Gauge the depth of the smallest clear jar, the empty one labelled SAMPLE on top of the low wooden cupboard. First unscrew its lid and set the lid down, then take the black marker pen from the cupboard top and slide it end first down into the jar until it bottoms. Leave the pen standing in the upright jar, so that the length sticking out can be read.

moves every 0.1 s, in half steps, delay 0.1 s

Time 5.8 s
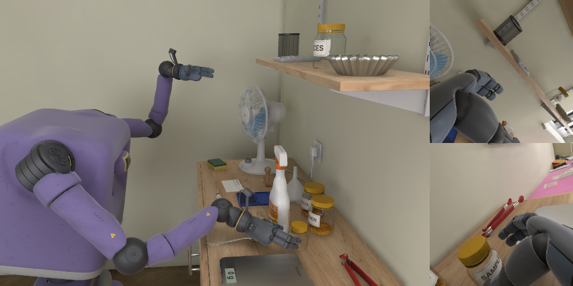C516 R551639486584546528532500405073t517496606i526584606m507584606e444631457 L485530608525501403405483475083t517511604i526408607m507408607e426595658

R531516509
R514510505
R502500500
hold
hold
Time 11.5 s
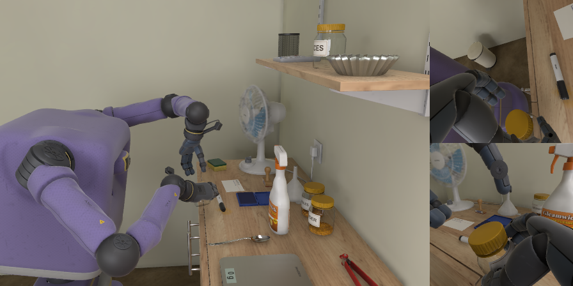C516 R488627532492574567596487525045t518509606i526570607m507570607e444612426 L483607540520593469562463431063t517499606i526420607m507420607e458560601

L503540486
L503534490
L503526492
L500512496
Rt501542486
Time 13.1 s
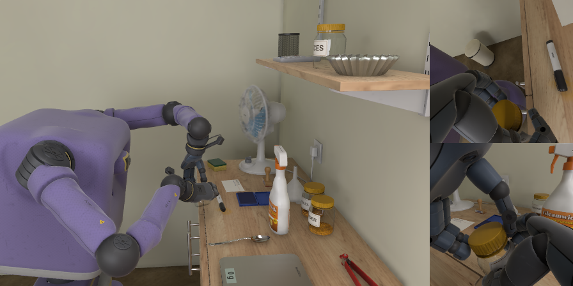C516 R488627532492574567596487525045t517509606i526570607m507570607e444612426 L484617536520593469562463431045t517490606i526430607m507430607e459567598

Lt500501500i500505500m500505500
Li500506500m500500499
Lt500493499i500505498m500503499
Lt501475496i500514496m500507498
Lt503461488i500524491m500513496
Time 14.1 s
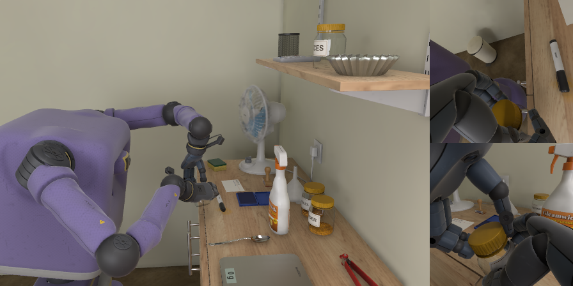C516 R488627532493573568596487525045t517509606i526570607m507570607e444612426 L484617536521593469566463435036t516487606i526435606m507435606e459567598

R498498502500508496500 L498496502491464511500
R498498502502510496500 L498496502491458513500
R498500502502512496500t506542486 L498496502488454517500
R496500500502514496500 L498496502486450517500t514460485
R496500502503516494500 L498494502486444519500t517460485e500516526
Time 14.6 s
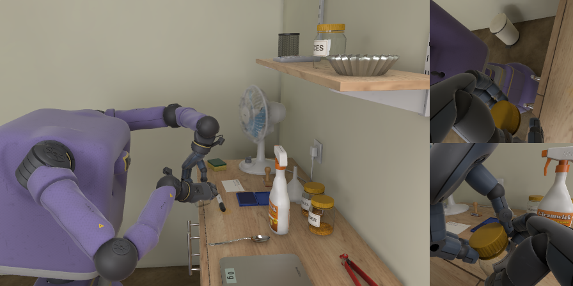C516 R488627532499572569597484518045t513510605i526570607m507571607e443615427 L484617536521593469587469463035t507486605i526435606m507435607e459570601

R496500502505516494500 L498494502486438521500
R496500502505518494500 L500494500482428524500t522461485m500517495
R496500502505522492500t508541487i500468488m500480495 L500494502479418526500e491526557
R496500502505522492500 L500494504479414528500t523461485
R496498502505522492500 L498498504481414528500e482524569
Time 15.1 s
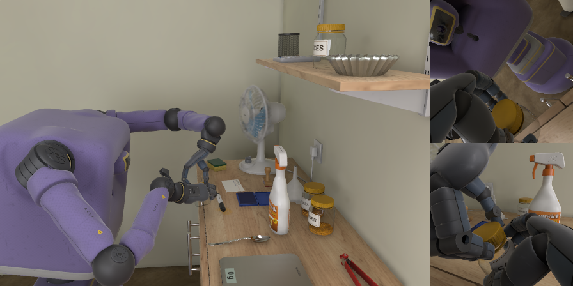C516 R488627532509571570598481506045t515510605i526571607m507571607e440621429 L484617536520593469597484516034t509485605i526436607m507436606e458576612

R496498500505522492500 L498500504481416528500
R498496498505520492500 L498498504481418528500
R498496498505518494500 L496498504481418528500e472506566
R498496498505518494500 L494500503481418526500
R498496498505518494500 L494500501484430523500
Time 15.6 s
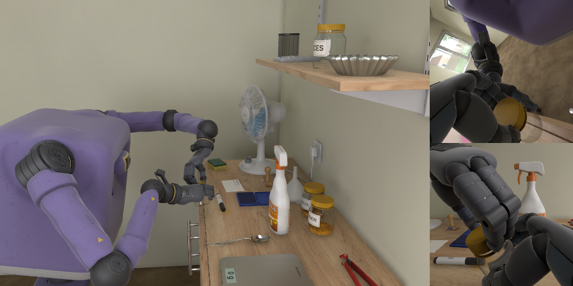C516 R487628532527567569596474488045t517509606i526570607m507570607e436629435 L484616536520593469557515581036t518487606i526435607m507435607e452580630

R500496498504516496500t505543486i500471489m500483496 L494500501486440521500e481462532
R500498498504512496500 L494500499488446519500
R500496498502510496500 L492500499491460513500t508458483m500516495
R500498498502508498500 L492502499493472509500
R500498500502506500500 L492500499495478508500e497448494
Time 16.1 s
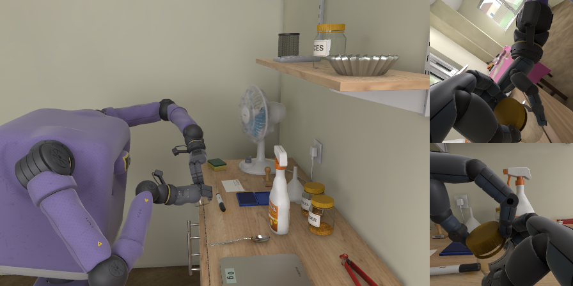C516 R487627532540563567592470474045t517508606i526569607m507569607e433634439 L485616537521593469494533594036t519487606i526435607m507435607e447570639

R500498500502504498500 L492500497495478508500e497436486
R500496500500506498500 L490500499497480508500e499460486
R500498500500506500500 L488502499495480510500e500502500
R502498500502506500500 L490502499495478510500e501540512
R502498500502508498500 L490502497493464513500e500580522
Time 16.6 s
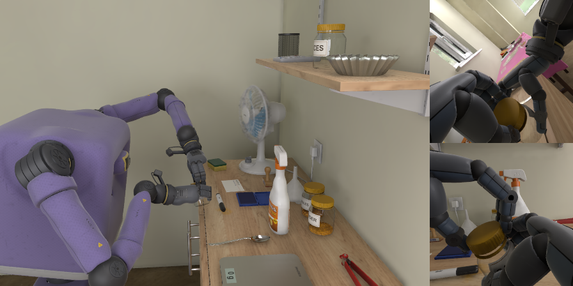C516 R487627532544562565590469469045t517508606i526569607m507569607e432636442 L485616537520593469472536589036t518487606i526435607m507435607e446560638

R500498500504512496500 L490500497488446517500e501598516
R500498500504516496500 L494500499486434521500e504588500
R502496500505518494500 L494498499484426525500
R500498502505518494500e497512528 L494498497481420526500
R500498502505518494500 L494500497481416526500
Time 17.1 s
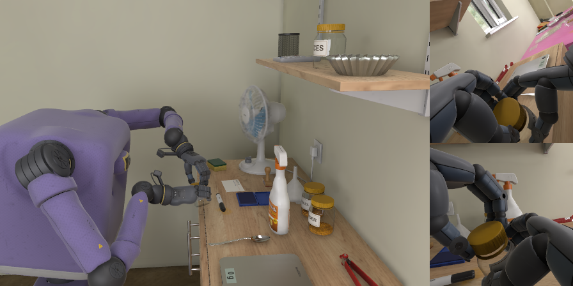C516 R487627532554558561584466458045t517508606i526568607m507569607e430639446 L484616537519593469426535558036t517487606i526435607m507435607e447581639

R500498502505518494500 L496498498481416526500e532526437
R498498502505518494500 L496498498481418526500
R496498502504518496500 L494498497484422525500
R496498502504514496500 L494494499488434521500
R498496504502510496500 L494490501493454515500e514502455
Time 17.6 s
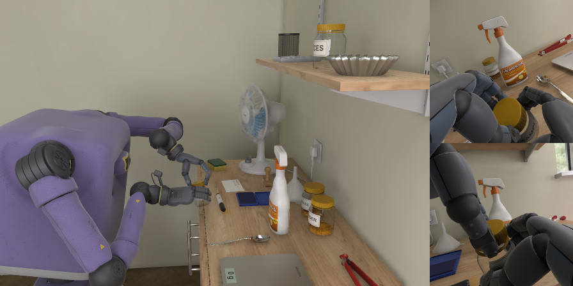C516 R487628532566553553574465443044t520509606i526569607m507569607e428643453 L484616537520592468403516484036t518487606i526435607m507435607e454589623

L493480505495478508500t507458484
Rt500543486m500484496 L493476505
L494484503
R498500500 L496494500502500498500
L498498500
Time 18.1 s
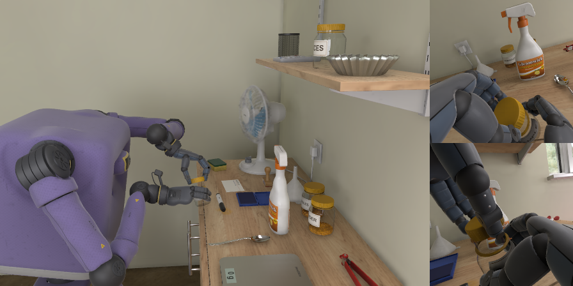C516 R487627532569551551571464439044t519509606i526569607m507569607e427644456 L483612538520592468407507463036t519487606i526435607m507435607e456588618

hold
hold
L495486506t506458484
R500496498500498500500 L497476510500502500500
R511500487499492506500 L517486514502512500500
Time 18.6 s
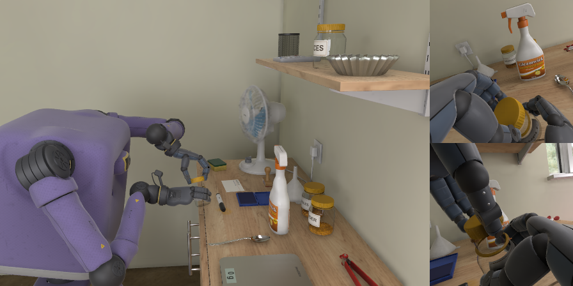C516 R488628532569551551571464439044t519509606i526569607m507569607e427644456 L483611538521593469408508463036t519487606i526435607m507435607e456587618

R526504474499482514500 L543508518506524501500
R542506462502474522500t500543486 L567530518510532499500
R550506454508472527500e524452416 L575544511512536497500e487506533
R553510449516472528500 L576552501516538497500
R553510449522476524500 L575556493520540498500
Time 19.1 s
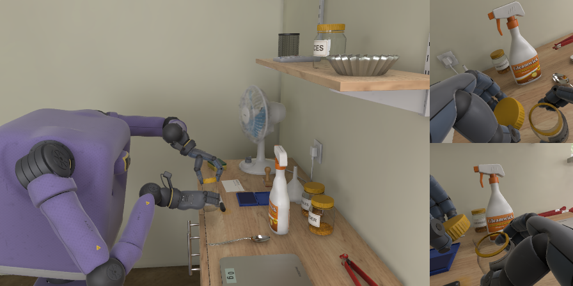C516 R496630525551559563585477452044t519509606i526569607m507569607e431637442 L496616542514595471402510485036t518487606i526435607m507435607e453587626

R544508456526482520500 L573560491522538500500
R533506467525488514500 L575558493524536500500
R518502482515494507500 L576554499524534502500
L576550505524532506500
Rt499543486 L565546510520526506500e515496445
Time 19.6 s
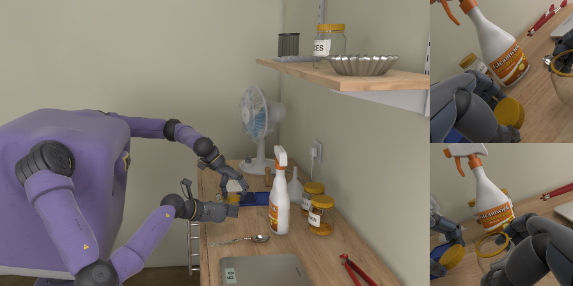C516 R506632515531551580593500463044t518509606i526569607m507569607e430629427 L517632541505599488403508522036t518487606i526435607m507435607e455589619

L549542511516520505500
L527538509510512503500
L510536505t506459484
L500528502
L498518502
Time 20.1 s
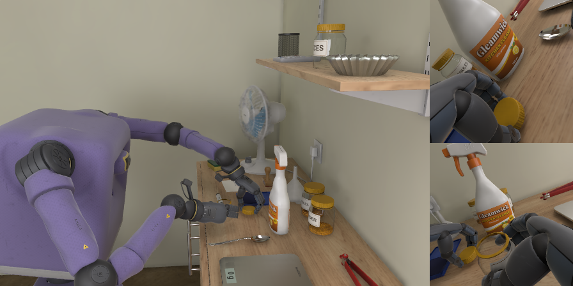C516 R506632515531551580593500463044t517509606i526569607m507569607e430629427 L528645544499600500407500537036t518487606i526435607m507435607e457591609

L496508500
R498498500 L496506502
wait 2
L496502502t506468491i500522492m500512497
L496500502t502488498i500508498m500504499
Lt500501500i500499500m500499500
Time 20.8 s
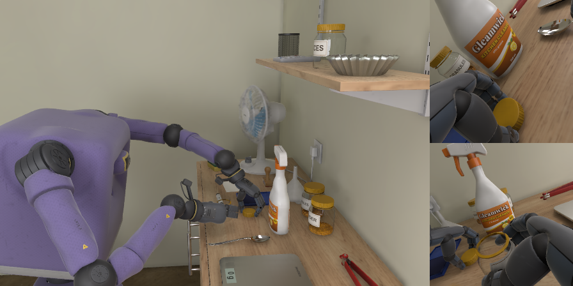C516 R506632515531551580593500463044t517509606i526569607m507569607e430629427 L528646543500600500407500537036t516487606i526435607m507435607e457592609

Lt500503500i500497500m500497500
Lt501504500i500495500m500495500
Lt501515499i500483500m500483500
Lt502519498i500477498m500480499
L496496502t502518498i500486499
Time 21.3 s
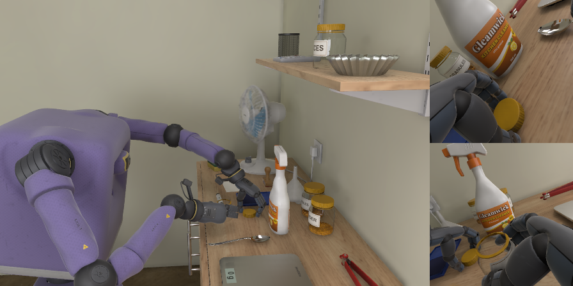C516 R506632515531551580593500463044t517509606i526569607m507569607e430629427 L528646543500600500407500537056t516496606i526425607m507425607e457592609

L498476502t501505500i500496500m500490499
L494450501502502498500t500497501i500503500m500501500
L477438506511508493500t499494501m500504500
L459438512519512488500m500504500
L438448518522498482500e496460540
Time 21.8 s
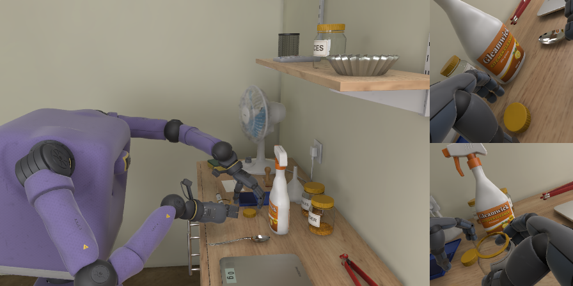C516 R506632515531551580593500463044t517509606i526569607m507569607e430629427 L526637544503600505409501541071t517503605i526416606m507416606e457588612

L424458523520480478500e495464536
L426466523516462483500
L440470521506446497500
L454476516499438508500
L462480515497438516500
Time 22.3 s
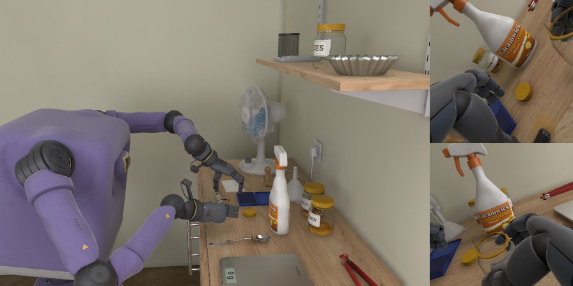C516 R506632515531551580593500463044t517509606i526569607m507569607e430629427 L509627551510597521401508512069t517502605i526418606m507418606e456580618

L475488510499458514500
L488494503499482508500
hold
hold
L497526514500502500500t500496500i500503500m500503500e497510512
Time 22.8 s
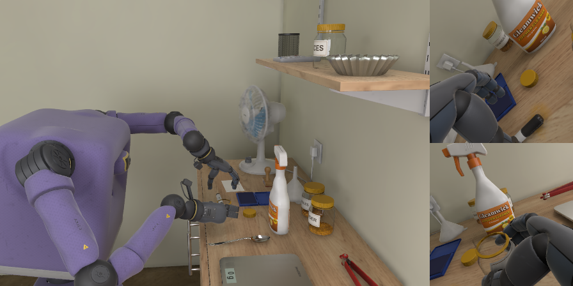C516 R506632515531551580593500463044t517509606i526569607m507569607e430629427 L504625552497598520401500486069t517502605i526418606m507418606e458580613

L496556524500504500500t500493500i500506500m500506500e494524522
L496568526500504500500e492534521
L498564520t500494500i500506500m500506500e493534515
L497552512500502500500t500495500i500503500m500502500
L497542506t501485500i500510500m500506500
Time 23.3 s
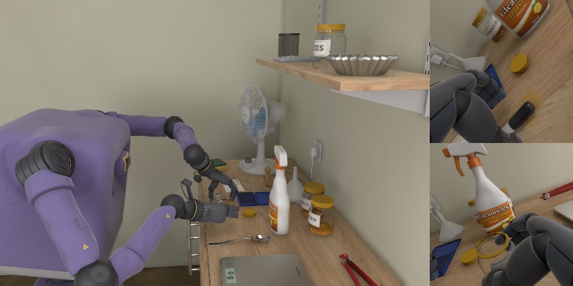C516 R506632515531551580593500463044t517509606i526569607m507569607e430629427 L504640557497598520401500489055t517495605i526424606m507424606e456585617

L500530502t500494500i500504500m500502500
L498522502t500501500i500501500
L498508500
L496506500t500505500
Li500498501
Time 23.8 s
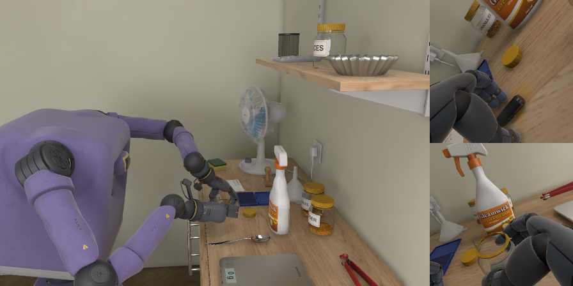C516 R506632515531551580593500463044t517509606i526569607m507569607e430629427 L504646557498598521401500489046t517491605i526429606m507429606e455590617

Li500497501
Lt500494500i500504501m500504501
L498504500
L496502500i500505500m500505500
L494502499t500496500i500505500m500505500
Lt500496500i500505500m500505500
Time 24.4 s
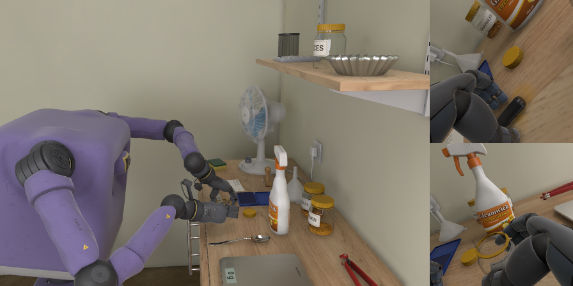C516 R506632515531551580593500463044t517509606i526569607m507569607e430629427 L504646557499598520401501489040t517487605i526431606m507431606e456590617

Li500505500m500505500
Lt500497500i500505500m500505500
Lt500497500i500505500m500505500
Lt500497500i500505500m500505500
Lt500496500i500505500m500505500
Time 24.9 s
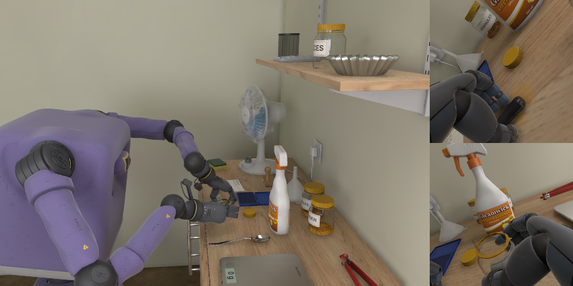C516 R506632515531551580593500463044t517509606i526569607m507569607e430629427 L504646557498598520401501489030t517482605i526437606m507437606e456590617

Li500505500m500505500
Lt500496500i500505500m500505500
Lt500496500i500505500m500505500
Li500505500m500505500
Lt500496500i500505500m500505500
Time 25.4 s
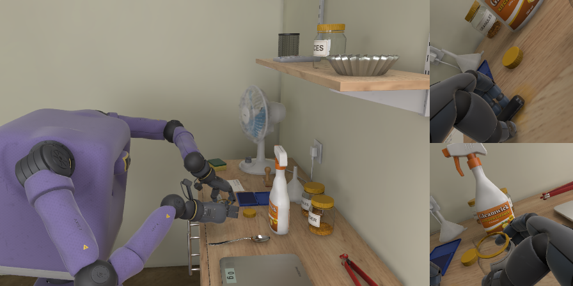C516 R506632515531551580593500463044t517509606i526569607m507569607e430629427 L504646557498598520401501489019t517477606i526443607m507443607e456590617

Lt500501500i500500499m500505500
L494504501i500499500m500505500
Lt500492498i500506498m500503499
L494500501t501482495i500511496m500506498
L494478501t502475491i500515493m500509496
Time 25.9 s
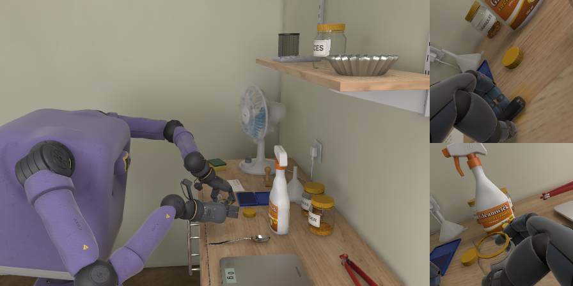C516 R506632515531551580593500463044t517509606i526569607m507569607e430629427 L504645557498598520401500489016t517477605i526445607m507445607e456590617

L494450497496502502500t503477492i500515493
L495422487484506503500i500516493m500509496e499464516
L494408475471510507500t502484496i500511496m500507498
L495404465461514508500t502485495m500506498
L494408459453516510500
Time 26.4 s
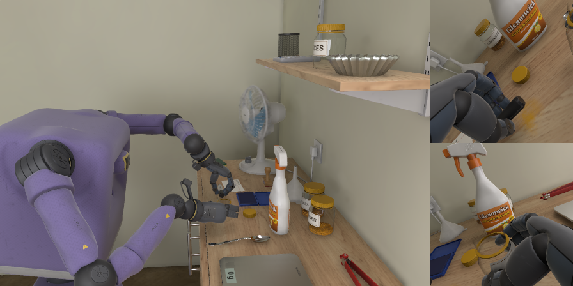C516 R506632515531551580593500463044t517509606i526569607m507569607e430629427 L503629553495600505400495495014t516475605i526446606m507446606e455583621

L496410459449518511500
L496412457447518511500
L498416458447518511500e495504512
L500422458445518513500
L504430460445518513500t503483495m500507498
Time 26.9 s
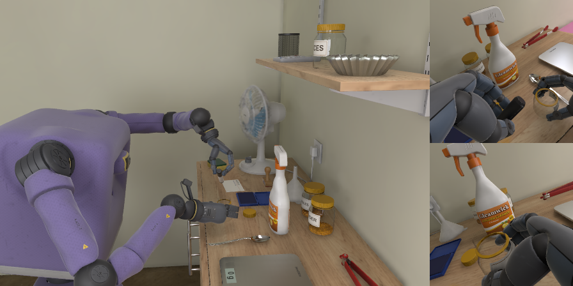C516 R506632515531551580593500463044t517509606i526569607m507569607e430629427 L503605540482590460402487516014t516475605i526445606m507445606e453582627

L504440458447518511500t503482494i500512495m500507497
L506452456447518511500
L508464455445518511500
L510476455445518511500t503480493i500514494m500508497
L510486453447518511500t503479493
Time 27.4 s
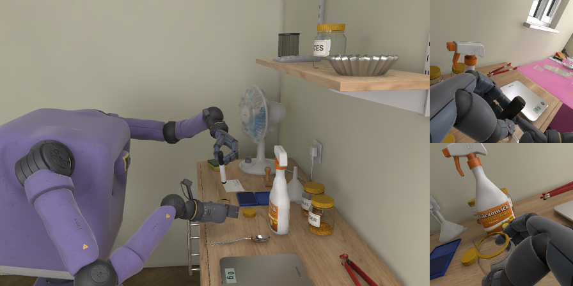C516 R506632515531551580593500463044t517509606i526569607m507569607e430629427 L505591527463556426408490539014t517475605i526446606m507446606e453592622

L512496453449518511500t504477492i500515493m500509497
L512500457453516510500
L505502472469510505500
hold
hold
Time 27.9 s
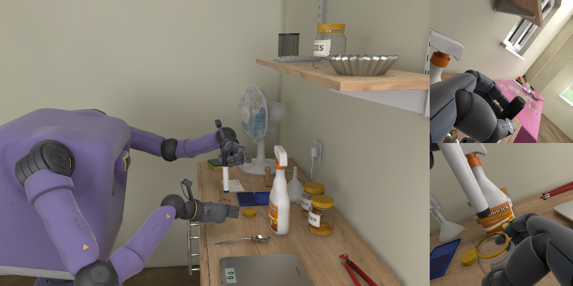C516 R506632515531551580593500463044t517509606i526569607m507569607e430629427 L507590516449522417415501552014t517475605i526446606m507446606e453606607

hold
L494520503506500503500
L492542503510500505500
L492556503
L496558502502500502500e490524499
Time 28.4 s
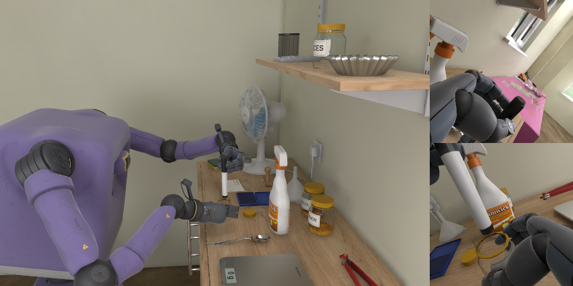C516 R506632515531551580593500463044t517509606i526569607m507569607e430629427 L506596517449524418415497552014t517475605i526446606m507446606e452608608

L498556502e490522497
L498550502
L496538500
L498530500
L498520502
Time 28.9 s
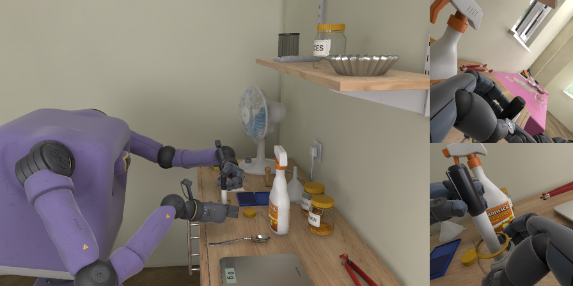C516 R506632515531551580593500463044t517509606i526569607m507569607e430629427 L506610517448524418415496552014t517475605i526446606m507446606e449614607

L498514502
L498506502
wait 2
Lt502483494i500512495m500507497
Lt501494499i500504499m500502500
Lt500501500i500499500m500499500
Lt500503500i500497500m500497500
Rt502543486 Lt500504500i500495500m500495500
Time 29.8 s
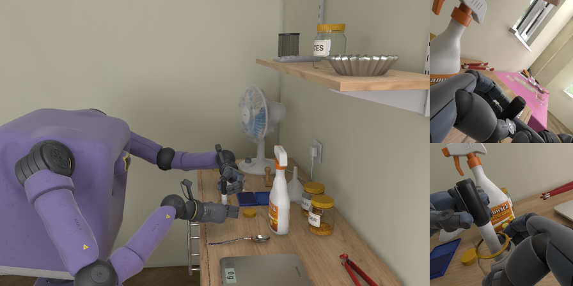C516 R506632515531551580593500463044t516509606i526569607m507569607e430629427 L506613517448524418415496552016t517476606i526445607m507445607e448616606

Lt500516499i500483499m500483499
Lt500517500i500482500m500483500
Lt500513500i500487500
hold
hold
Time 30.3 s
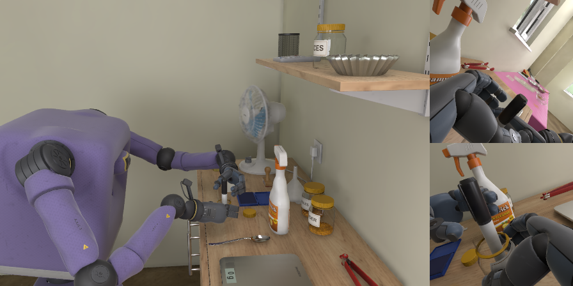C516 R506632515531551580593500463044t517509606i526569607m507569607e430629427 L506614517448524418415496552049t517492606i526427607m507427607e448616606

hold
hold
L500496504
L512492525
R500496498500502498500 L523488552
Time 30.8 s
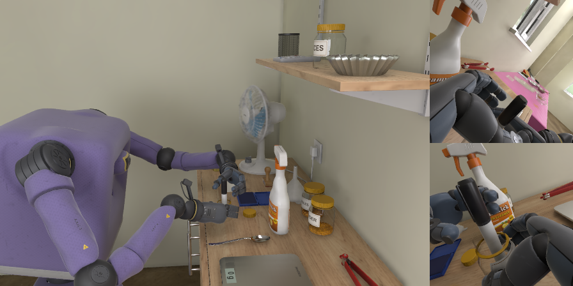C516 R506632515531551580593500463044t517509606i526569607m507569607e430629427 L506613517448524418415496552053t517494606i526426607m507426607e448616606

R515498489503512490500 L513486574502500496500
R532498477506524482500 L492484582507500493500
R549498468508536477500e482538539 L470486582511500491500
R560498463508542477500 L453488578513500489500e470498584
R564500462508544483500 L445490575515500489500e466494585
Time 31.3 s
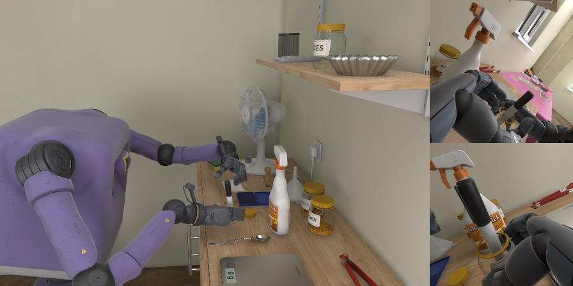C516 R514632510550544575585492449044t517509606i526569607m507569607e426634432 L507611536450530419415498552053t517494606i526426607m507426607e446615619

R566500464509544489500 L445490575517500490500e464490581
R568500464509542495500 L445488575519502490500
R568498464506538501500 L447488571521502488500
R570496462503538506500 L452488564519500490500
R570496462503536512500e553476555 L461490551517500494500
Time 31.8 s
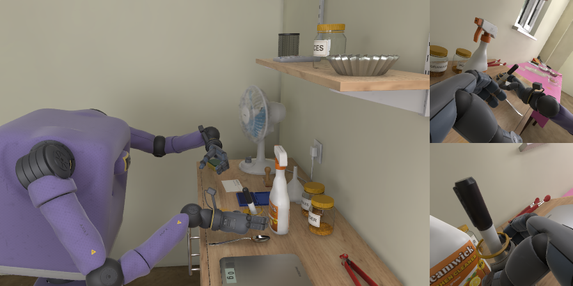C516 R533633499578534552559489420044t517509606i526569607m507569607e429641449 L493609556454549426414498552053t517494606i526426607m507426607e435611641

R570496460502532518500e560464546 L477496528510500497500
R568496460502528522500e560458544 L491496507
R563510470502522522500e554458543
R556524481500514518500e547460538
R539534494499508510500e529472529
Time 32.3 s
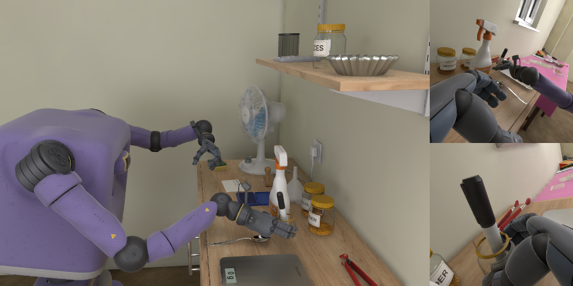C516 R552634489583547530535499406044t517509606i526569607m507569607e443632461 L488608564456556430414497551053t517494606i526426607m507426607e430609648

R522534500
R510528503
R504520500 L498498500
R500510500
hold
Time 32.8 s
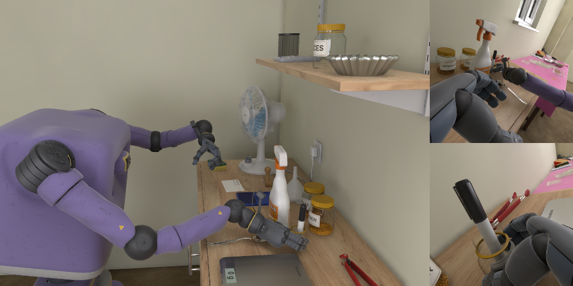C516 R559643488582551527531500405044t517509606i526569607m507569607e448629467 L488608564456556430414497551053t517494606i526426607m507426607e430609648

hold
Rt503543486
hold
L498498496
hold
